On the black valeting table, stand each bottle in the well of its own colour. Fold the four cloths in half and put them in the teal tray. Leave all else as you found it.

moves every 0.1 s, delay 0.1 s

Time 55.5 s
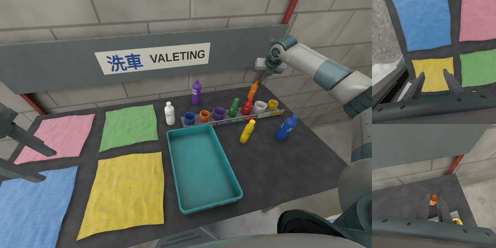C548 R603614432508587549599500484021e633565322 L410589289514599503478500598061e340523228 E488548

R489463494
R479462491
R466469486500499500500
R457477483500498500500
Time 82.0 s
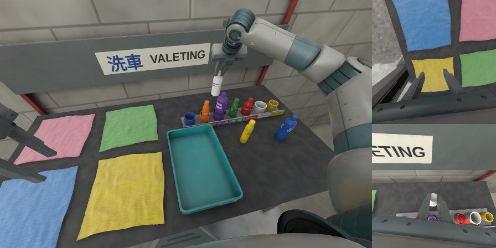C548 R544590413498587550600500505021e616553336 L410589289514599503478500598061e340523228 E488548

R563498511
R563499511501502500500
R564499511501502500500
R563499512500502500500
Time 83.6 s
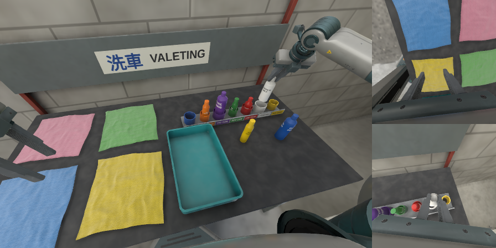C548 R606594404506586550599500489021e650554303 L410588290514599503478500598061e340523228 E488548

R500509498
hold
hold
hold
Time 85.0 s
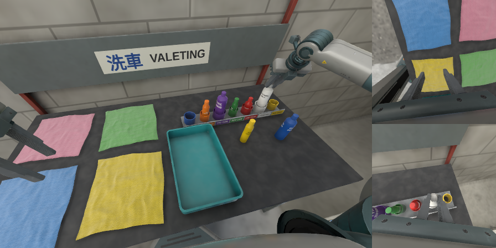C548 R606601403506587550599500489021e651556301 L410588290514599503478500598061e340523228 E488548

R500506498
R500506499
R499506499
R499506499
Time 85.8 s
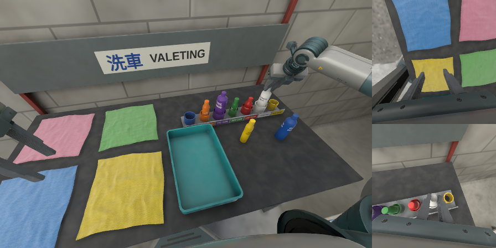C548 R606606403506587550599500489021e651557301 L410588290514599503478500598061e340523228 E488548

R500505499
R500506499
R500506499
R500506498
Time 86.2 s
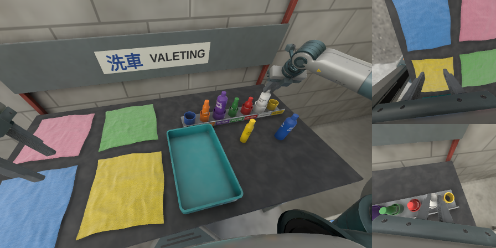C548 R606609403506587550599500489021e651558301 L410588290514599503478500598061e340523228 E488548

R500506498
R500506498
R499505499
R500498499
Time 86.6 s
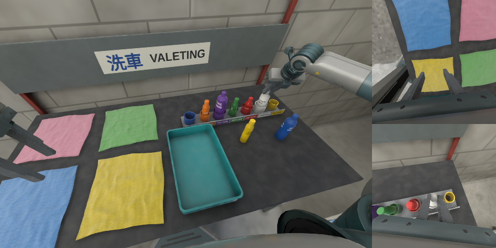C548 R606611403506586550599500489021e651558300 L410588290514599503478500598061e340523228 E488548

hold
hold
hold
hold
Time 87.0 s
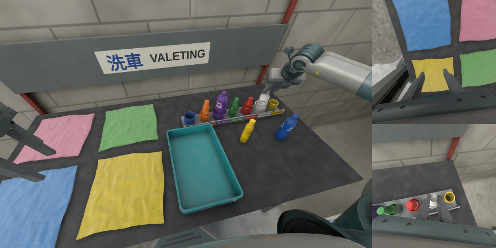C548 R607611403506587550599500489021e651558300 L410588290514599503478500598061e340523228 E488548

hold
R499499499500500500535
hold
hold
hold
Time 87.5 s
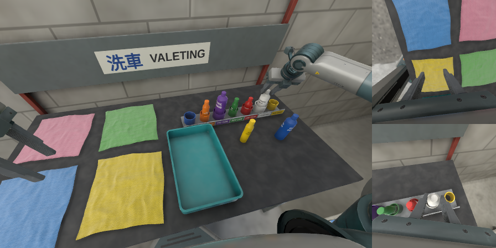C548 R606611403506587550599500489056e651558300 L410588290514599503478500598061e340523228 E488548

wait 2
R500498499 L500498499
R500493499e499495501 L500494499e500494501
R500485499e499487501 L500486499e500486501
R500476499e499479501 L500477499e500478501
R500469498e499474501 L500469499e501473501
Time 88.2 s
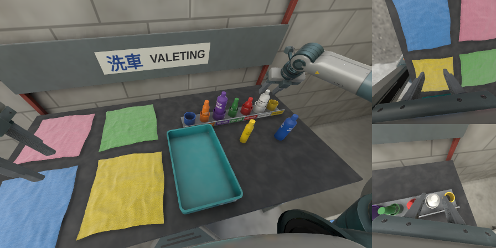C548 R606610403506587549599500489056e651558300 L410588290514599503478500598061e340523228 E488548

R500468498e499474501 L500469499e501473501
R500472499e499476501 L500472499e500475501
R500474499e499476502 L500474499e500475501
R500476499e499477502 L499476499e500476501
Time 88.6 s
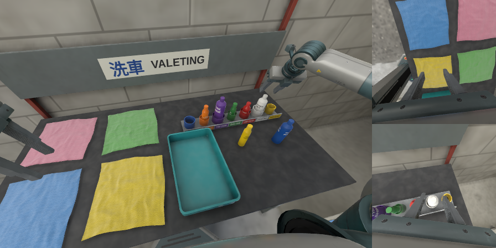C548 R606609403506587550599500489056e651558301 L410586290514599503478500598061e340522228 E488548

R499475499e499477501 L499476499e500475501
R500474499e499476501 L499474498e500474501
R500471499e499474501 L500472498e500472502
R500470499e499472501 L500471498e500471502
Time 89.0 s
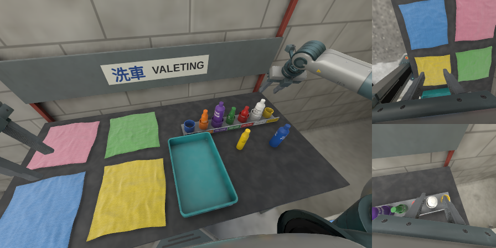C548 R606609403506587550599500489056e651558300 L410586290514599503478500598061e340522228 E488548

R500473499e499471501 L500474499e500471502
R499479499e499474501 L500480499e500474502
R500487499 L500488499
hold
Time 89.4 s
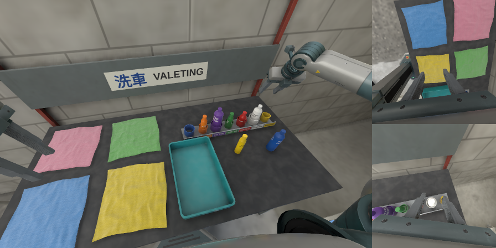C548 R606610403506587549599500489056e651558300 L410587290514599503478500598061e340523228 E488548

hold
hold
R497499496
R495500491
R491501485498500500500
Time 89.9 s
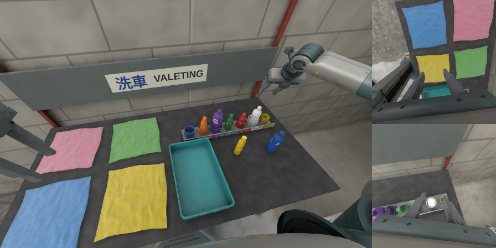C548 R606611403506587549599500489056e651558300 L410588290514599503478500598061e340523228 E488548

R487503479497499500500
R482504472495499501500
R477506465495498501500
R473507459494498501500
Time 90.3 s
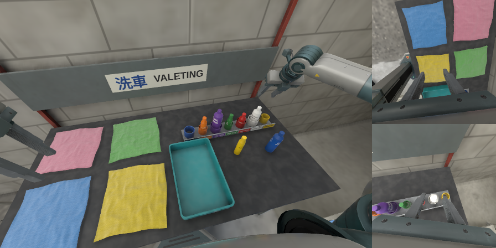C548 R603612398505588547599500489056e652558299 L410588290514599503478500598061e340523228 E488548

R471508455493498500500
R469509452492498501500
R469510451492498501500
R469510451492498501500
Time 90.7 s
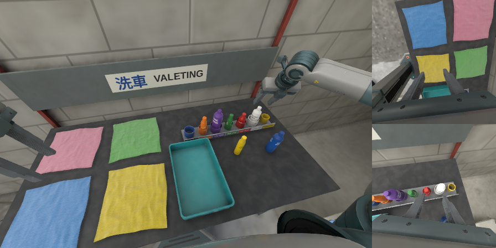C548 R594615384504591541600500491056e653558298 L410588290514599503478500598061e340523228 E488548

R469509451492498501500
R468509450492498501500
R469510451492498501500
R469512452492498501500
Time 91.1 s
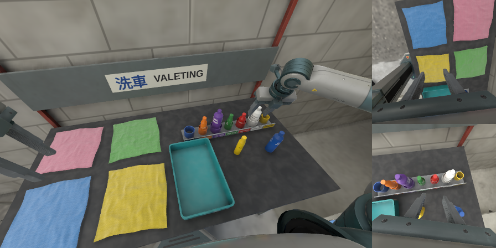C548 R584618368502594533600500493056e652559298 L410588290514599503478500598061e340523228 E488548

R471514455492498501500
R476518462
R482521471
R488523480e495508505
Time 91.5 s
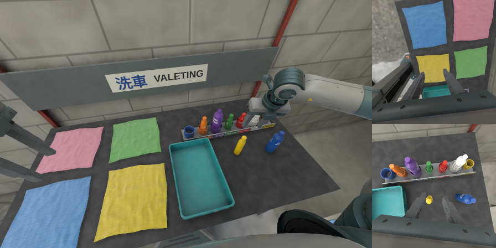C548 R574623354501597526600500496056e651561301 L410588290514599503478500598061e340523228 E488548

R492523488e496507504
R495523495e496506504
R498523499
R499523502
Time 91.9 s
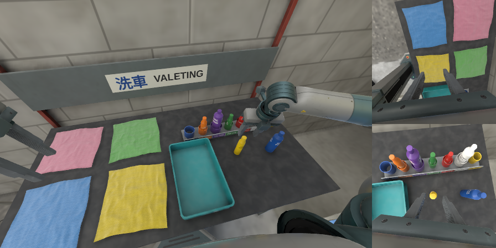C548 R571631349501597525600500496056e650564302 L410588290514599503478500598061e340523228 E488548

R500521503
R500518503
R501514502
hold
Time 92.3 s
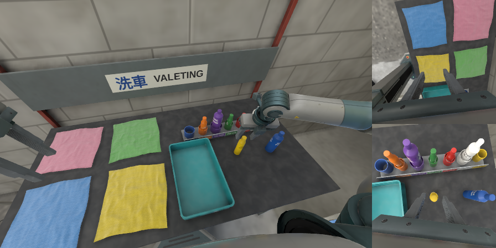C548 R571638350501597525600500496056e649566303 L410588290514599503478500598061e340523228 E488548

R500503500
hold
hold
hold
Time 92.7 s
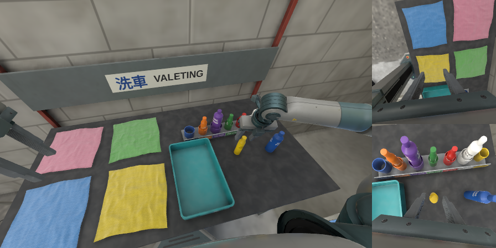C548 R571640351501597525600500496056e649567303 L410588290514599503478500598061e340523228 E488548

R500499499500500500495
hold
R500499499500500500495
hold
R500499499500500500495
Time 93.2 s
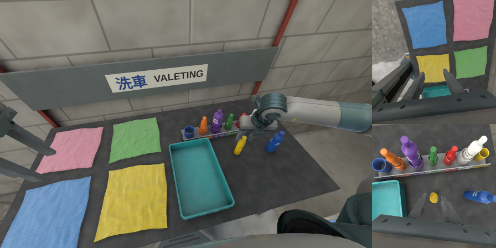C548 R571640351501597525600500496046e649567303 L410588290514599503478500598061e340523228 E488548

hold
R500499499500500500495
hold
R500499499500500500495
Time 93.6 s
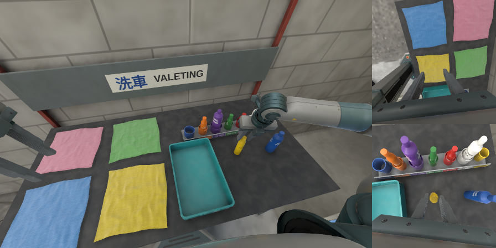C548 R571640351501597525600500496036e649567303 L410588290514599503478500598061e340523228 E488548

hold
R501499499500500500495
hold
R501499499500500500495
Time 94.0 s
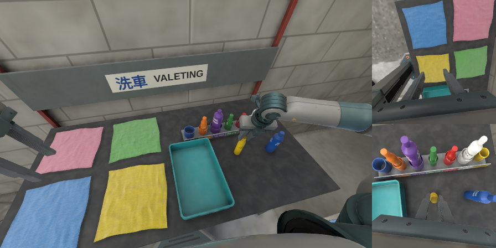C548 R571640351501597525600500496026e649567303 L410588290514599503478500598061e340523228 E488548

R500500499
R500500499500500500495
hold
R500500499500500500495
R500500499500500500504
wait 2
R500496499
R500492500
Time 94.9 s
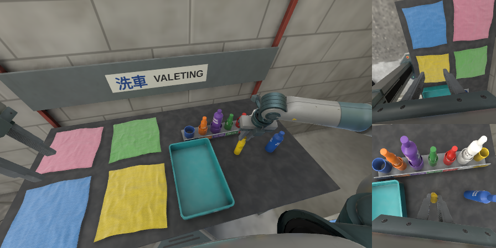C548 R571640351501597525600500496021e649567303 L410588290514599503478500598061e340523228 E488548

R501485500
R501479501
R502472501
R504466503
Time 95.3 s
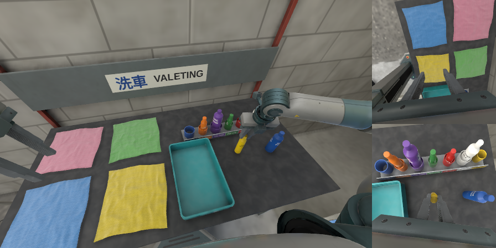C548 R571636351501597524600500496021e649566303 L410588290514599503478500598061e340523228 E488548

R512463508
R522464514500501500500
R533472521500502500500
R541481525
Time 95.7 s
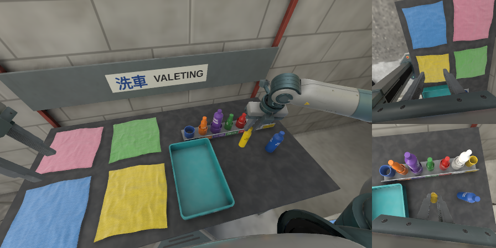C548 R575625354501597524600500495021e651562301 L410588290514599503478500598061e340523228 E488548

R546488528501503500500
R547493529501503500500
R547494529501503500500
R548495529501503499500
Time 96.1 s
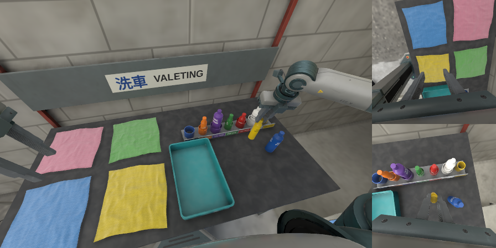C548 R587621362501597524600501493021e655558295 L410588290514599503478500598061e340523228 E488548

R547494530501503499500
R548494529500503499500
R548494530500503500500
R548494530501503500500
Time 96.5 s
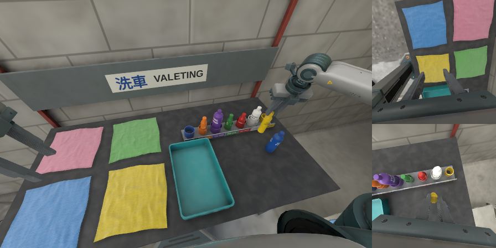C548 R605619374502597524599500489021e656557291 L410588290514599503478500598061e340523228 E488548

R547494531501504500500
R545494532501504499500
R539495537501505499500e491500519
R531497542501506499500
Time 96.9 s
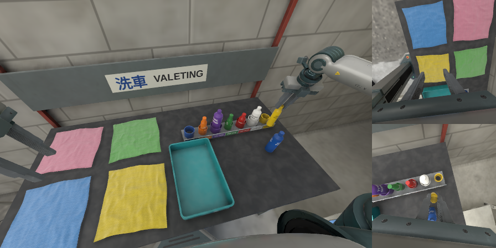C548 R620618384503597524599501485021e656557291 L410588290514599503478500598061e340523228 E488548

R520498547501507499500
R509500549500508499500
R502503546500508499500
R498508539501508499500
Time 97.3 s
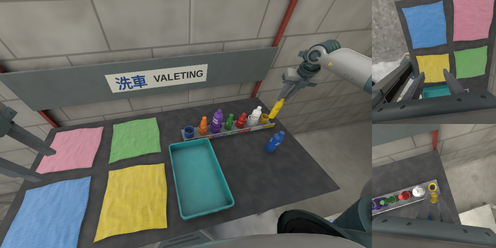C548 R627618399505597523598501478021e651558301 L410588290514599503478500598061e340523228 E488548

R498513526
R498517514
R499516505
R499513500
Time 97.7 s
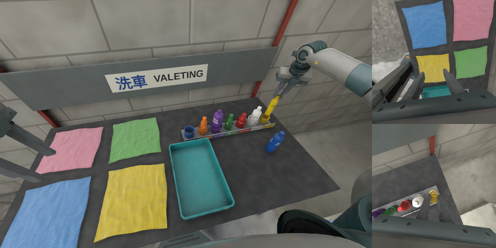C548 R626623408507597524596500472021e645561309 L410588289514599503478500598061e340523228 E488548

R499507500
R499503499
hold
hold
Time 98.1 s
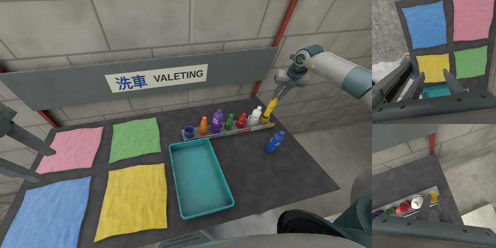C548 R626626408507597524596500472021e644562310 L410588290514599503478500598061e340523228 E488548

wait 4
R499498499
hold
hold
R499499498
R499501498
R500503497
R500505498
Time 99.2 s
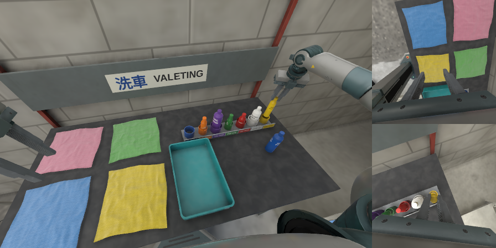C548 R626626408507597524596500472021e644562310 L410588290514599503478500598061e340523228 E488548

R500506498
R500506498
R499506499
R499506499
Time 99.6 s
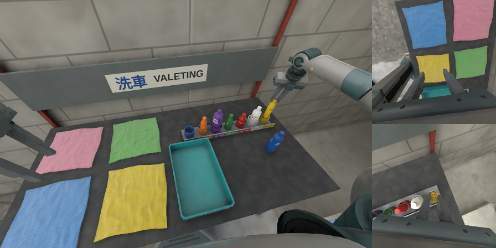C548 R626628408507597524596500472021e645563309 L410588290514599503478500598061e340523228 E488548

R499506499
R500506499
R500506499
R500506499
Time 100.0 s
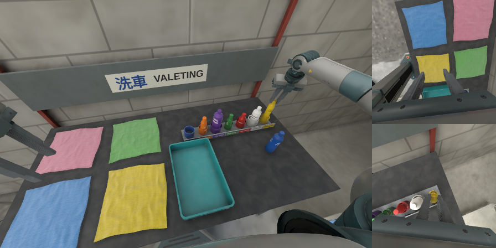C548 R626631408507597524596500472021e644564309 L410588290514599503478500598061e340523228 E488548

R500506498
R500506498
R499506498
R499506499
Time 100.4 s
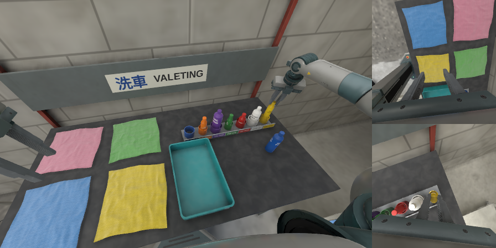C548 R626633408507597524596500472021e644564309 L410588290514599503478500598061e340523228 E488548

R499506499
R500506499
R500506499
R500506499
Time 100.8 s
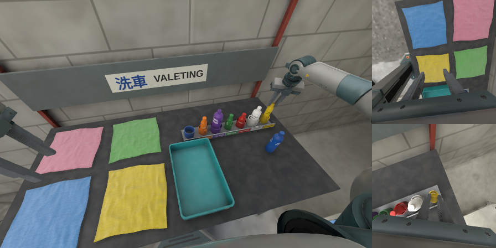C548 R626636408507597524596500472021e644565309 L410588290514599503478500598061e340523228 E488548

R499506499
R500506499
R500506499
R500505499
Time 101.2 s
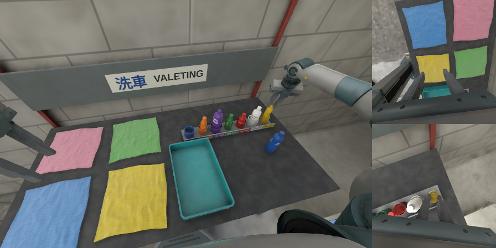C548 R626638408507597524596500472021e644566310 L410588290514599503478500598061e340523228 E488548

R500499499
hold
R500499499
hold
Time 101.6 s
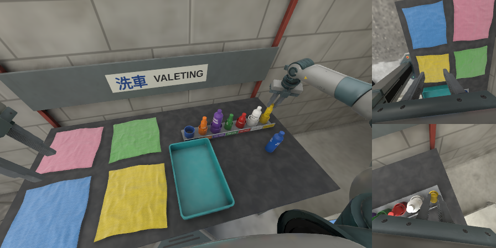C548 R626638408507597524596500472021e644566310 L410588290514599503478500598061e340523228 E488548

hold
hold
R500499499500500500535
hold
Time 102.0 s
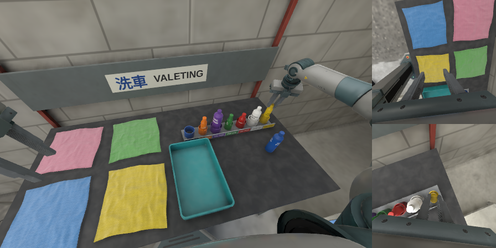C548 R626638408507597524596500472021e644566310 L410588290514599503478500598061e340523228 E488548

hold
hold
R499498498
R499495498
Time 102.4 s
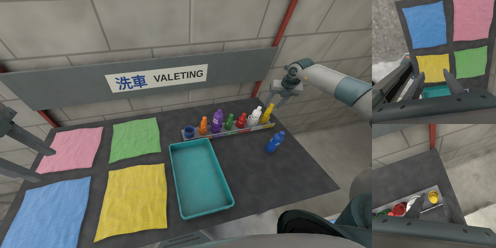C548 R626638408507597524596500472056e644566310 L410588290514599503478500598061e340523228 E488548

R500491498
R500483498
R500476498
R498469493499500500500
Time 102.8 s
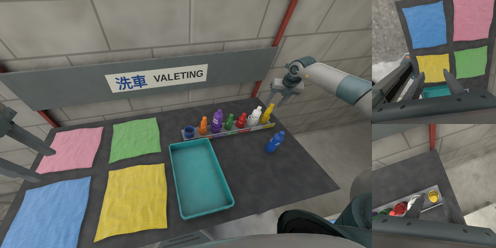C548 R626635408507597524596500472056e644565309 L410588290514599503478500598061e340523228 E488548

R497465486497500501500
R495470472494500502500
R493480456490500503500
R491490445488500504500
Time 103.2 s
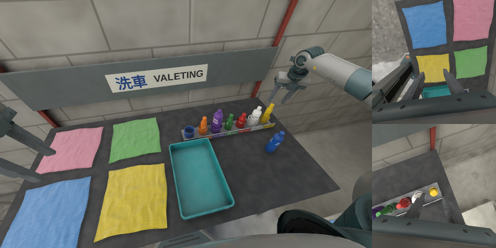C548 R625625403506598520596500472056e646562308 L410588290514599503478500598061e340523228 E488548

R490495440486499504500
R490497437486499504500
R489498437485499504500
R489499437485499504500
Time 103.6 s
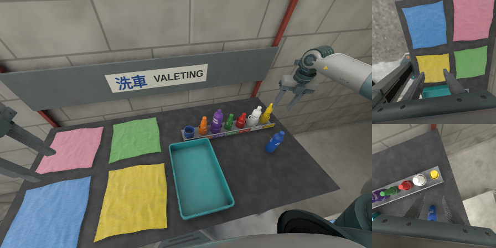C548 R622624384502600506596500473056e651560301 L410588290514599503478500598061e340523228 E488548

R489500438485499504500
R490503444488499504500
R490506451
R492510462496500501500
